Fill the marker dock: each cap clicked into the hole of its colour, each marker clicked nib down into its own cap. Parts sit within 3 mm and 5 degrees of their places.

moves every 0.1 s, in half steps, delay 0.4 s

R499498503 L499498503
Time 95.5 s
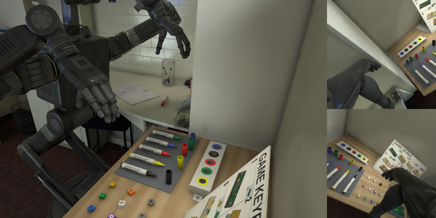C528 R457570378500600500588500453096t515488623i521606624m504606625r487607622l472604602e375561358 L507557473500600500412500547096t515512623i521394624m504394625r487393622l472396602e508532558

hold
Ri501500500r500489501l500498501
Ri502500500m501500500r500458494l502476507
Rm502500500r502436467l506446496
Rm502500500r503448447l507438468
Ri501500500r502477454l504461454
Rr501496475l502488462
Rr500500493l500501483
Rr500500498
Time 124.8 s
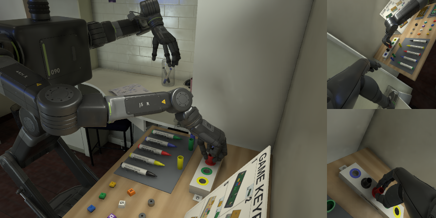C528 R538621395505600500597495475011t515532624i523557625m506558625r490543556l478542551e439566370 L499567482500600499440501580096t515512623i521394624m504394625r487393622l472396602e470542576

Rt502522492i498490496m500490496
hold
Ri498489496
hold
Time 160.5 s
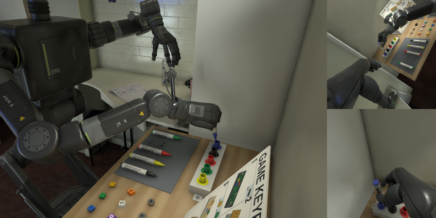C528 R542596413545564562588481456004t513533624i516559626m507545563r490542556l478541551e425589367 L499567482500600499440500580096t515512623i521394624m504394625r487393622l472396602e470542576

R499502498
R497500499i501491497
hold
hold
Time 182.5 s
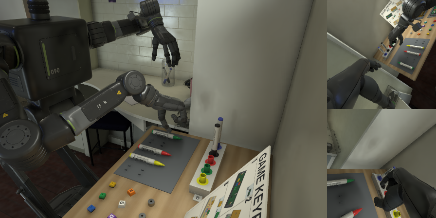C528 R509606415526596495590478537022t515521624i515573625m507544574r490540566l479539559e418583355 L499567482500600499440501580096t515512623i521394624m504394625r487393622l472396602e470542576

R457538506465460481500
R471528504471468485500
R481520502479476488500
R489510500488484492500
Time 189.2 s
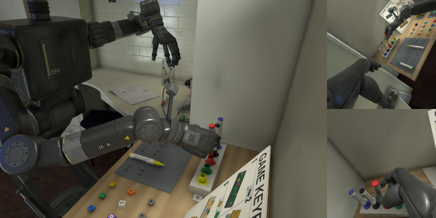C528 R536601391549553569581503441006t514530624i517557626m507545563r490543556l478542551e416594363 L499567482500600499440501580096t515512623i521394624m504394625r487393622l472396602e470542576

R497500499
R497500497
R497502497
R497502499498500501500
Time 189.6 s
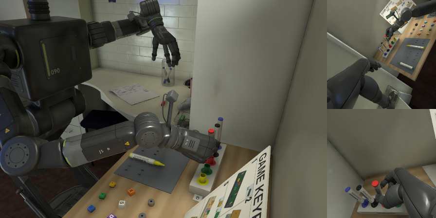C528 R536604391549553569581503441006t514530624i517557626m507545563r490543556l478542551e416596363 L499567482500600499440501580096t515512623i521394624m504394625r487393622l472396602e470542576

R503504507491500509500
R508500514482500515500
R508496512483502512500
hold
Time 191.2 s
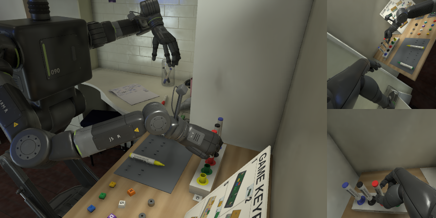C528 R538608394542568560580503440008t514529625i517559626m507545564r490543556l478542551e421592366 L499567482500600499440501580096t515512623i521394624m504394625r487393622l472396602e470542576

R487438510479500516500t501495500m500499507l501498505
R475464522475500518500t501499500m499500506r500499503l500499503
R472486526479500516500m499500505r500500502
R476498520483500512500m500500504r500500502l500500502
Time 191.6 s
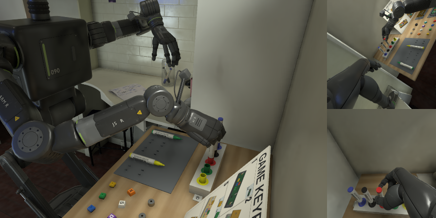C528 R538599394539574555580502440013t514525625i516563626m507545564r490542557l478542552e425586364 L499567482500600499440500580096t515512623i521394624m504394625r487393622l472396602e470542576

R484502509m500500502
Ri499500500r500500502
Rm500500501r500500502l500500502
Rr500500502
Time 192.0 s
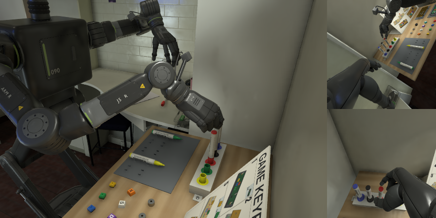C528 R534591397530585542579502439022t515521625i516572626m506544572r490541562l478540556e430578364 L499567482500600499440500580096t515512623i521394624m504394625r487393622l472396602e470542576

hold
R498500501l501499501
R498506501
R497514499
R497516497
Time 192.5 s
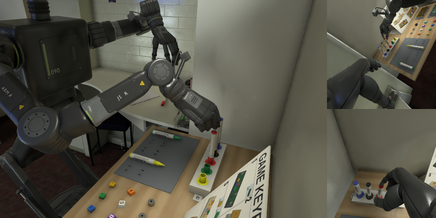C528 R533592398529587540579502439022t515521625i515573626m506544574r490541565l478540558e430578364 L499567482500600499440500580096t515512623i521394624m504394625r487393622l472396602e470542576

R498516496
R498520496
R498526496
R498530495500500504500i499502500
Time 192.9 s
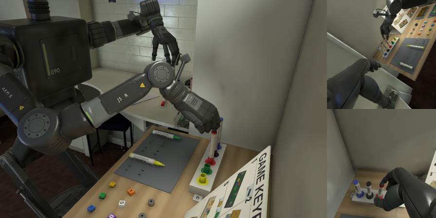C528 R533593398529587540579502439022t515521625i515572626m506544574r490541566l479539560e430579364 L499567482500600499440501580096t515512623i521394624m504394625r487393622l472396602e470542576

R498530495
R498528496i498504500
hold
Ri497505501
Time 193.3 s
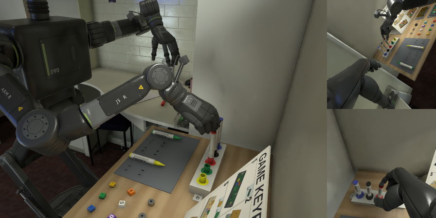C528 R533594398530587540580500439021t515521625i516570625m506544574r490541566l479539560e430580364 L498567483500600499440501580096t515512623i521394624m504394625r487393622l472396602e470542576

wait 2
R496518502i497505502
R495510504
R497502503i497505501
R498494501
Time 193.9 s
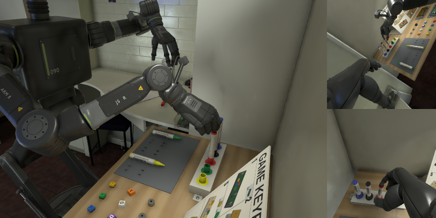C528 R533594398531587539580499440021t515521625i516571625m506544574r490541566l479539560e429580364 L498567483500600499440501580096t515512623i521394624m504394625r487393622l472396602e470542576

R498492501500498504500i498502500
R498488501496494502500
R495486504490486498500i501497500
R492486510483478497500i501496499
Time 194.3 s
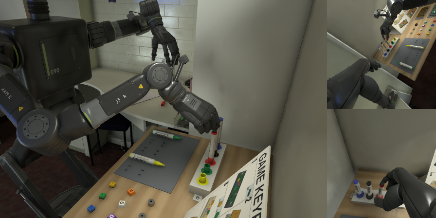C528 R532593398530587539580500439023t515521625i514574626m506544574r490541566l479539560e430580365 L498567483500600499440501580096t515512623i521394624m504394625r487393622l472396602e470542576

R485492520475468498500
R480496529468458497500i501498499
R473506538463448495500e495486485
R465518549458442495500e493488484
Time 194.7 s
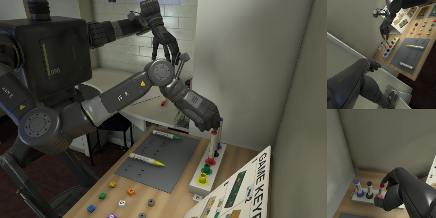C528 R532592399527589538582499443024t515521625i513576626m506544574r490541566l479539560e431578364 L499567482500600499440500580096t515512623i521394624m504394625r487393622l472396602e470542576

R455530560455440494500
R448538570455440494500
R444546576456442491500
R441552579457442488500
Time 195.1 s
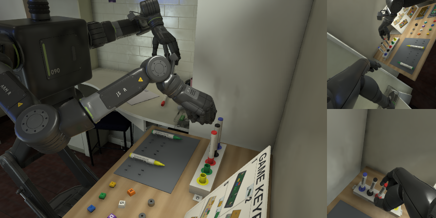C528 R530592403521594527593490464022t515521625i515572625m506544574r490541566l479539560e430575362 L499567482500600499440501580096t515512623i521394624m504394625r487393622l472396602e470542576

R438556581458442486500
R437558579458444486500
R438558576459444481500e500510504
R444558569460444481500
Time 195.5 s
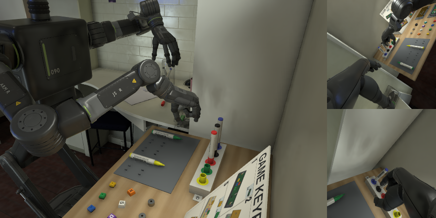C528 R519600416519598502597481514022t515521625i515572625m506544574r490541566l479539560e429576361 L499567482500600499440500580096t515512623i521394624m504394625r487393622l472396602e470542576

R449554558460446479500
R458550548461450478500
R467540535467456480500
R476532524473464484500
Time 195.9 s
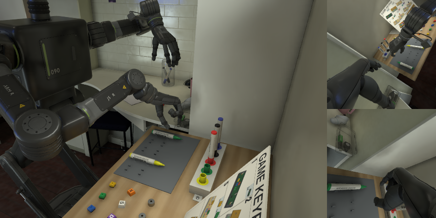C528 R509610430530594485584481551022t515521625i515572625m506544574r490541566l479539560e428579362 L499567482500600499440500580096t515512623i521394624m504394625r487393622l472396602e470542576

R484520514481476487500
R490512507490484492500
R495506502496492495500
hold
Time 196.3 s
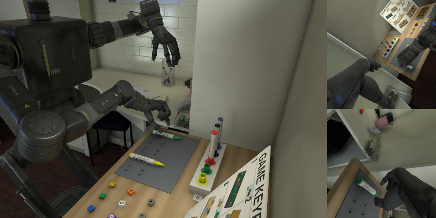C528 R500621442553581475554490584022t515521625i515572625m506544574r490541566l479539560e428581362 L499567482500600499440501580096t515512623i521394624m504394625r487393622l472396602e470542576

hold
hold
hold
hold
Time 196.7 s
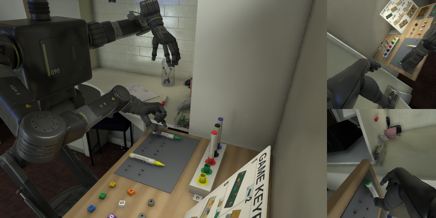C528 R499624444562574475542496591022t515521625i515572625m506544574r490541566l479539560e427581362 L499567482500600499440501580096t515512623i521394624m504394625r487393622l472396602e470542576

R501498497
hold
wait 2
R500510500t500503500i500498500
R500522500t500505500i500496500
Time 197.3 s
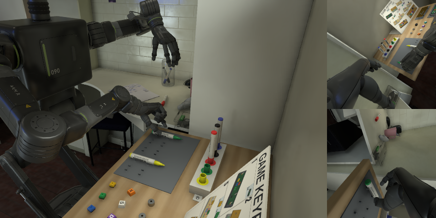C528 R499624444562574475542495591022t515521625i515572625m506544574r490541566l479539560e427581362 L499567482500600499440501580096t515512623i521394624m504394625r487393622l472396602e470542576

R498532501t500505500
R497528499t500505500i500496500
R497520499t500505500i500496500
Rt500505500
Rt502505500i500496500
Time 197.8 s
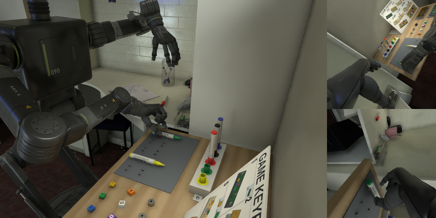C528 R499626444562574475542496591019t515523625i515571625m506544574r490541566l479539560e427582363 L499567482500600499440501580096t515512623i521394624m504394625r487393622l472396602e470542576

R501502497t502506499i500496500
Rt502507499i500496500
R501502497500500500500i500496500
Ri500496500
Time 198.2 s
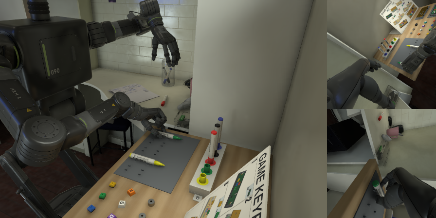C528 R499630444562574475542495591012t513528625i515566625m506544574r490541566l479539560e426585364 L498567482500600499440501580096t515512623i521394624m504394625r487393622l472396602e470542576

Rt502500500i500495500
R501498497501502502500t503506498i501495498m500500499l500500499
R502494495503504503500t503512496i502489496m500500497r500500497l500500498
R503486492512508503500t503518494i503484494l501500497
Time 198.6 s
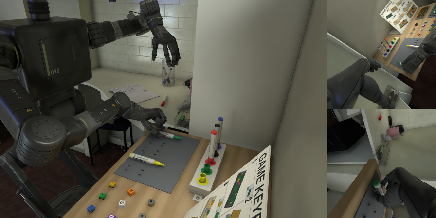C528 R499630444562574475542496591006t513532624i515562625m506544574r490541566l479539560e426585364 L499567482500600499440501580096t515512623i521394624m504394625r487393622l472396602e470542576

R505478487520512504500t502512497i502490497m500500497r500500497
R510468478532520508500t501507498i501494498m500500497r500500497l501501497e483500481
R516460467540526511500m500500497r500500497
R522452451550532513500i500494498m500500497l500500498
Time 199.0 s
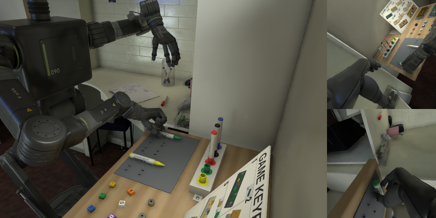C528 R499630444561575475543495590005t514533624i516560625m506544573r490541565l479539559e426585364 L499567482500600499440501580096t515512623i521394624m504394625r487393622l472396602e470542576

R529450438558536516500m500500497r500500497l500500498
R535446427559538515500
R541444416559540515500t501506499m500500497r500501498l500501498
R542440409557538514500
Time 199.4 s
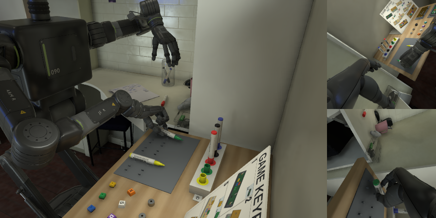C528 R501624440555582483555481582004t514533624i516561625m506544569r490540561l479540555e423585360 L499567482500600499440501580096t515512623i521394624m504394625r487393622l472396602e470542576

R543442406555536515500
R545444405555536515500t501507498m500501498r499501499l500501499
R548446402557536514500
R544452403554536513500e489484485
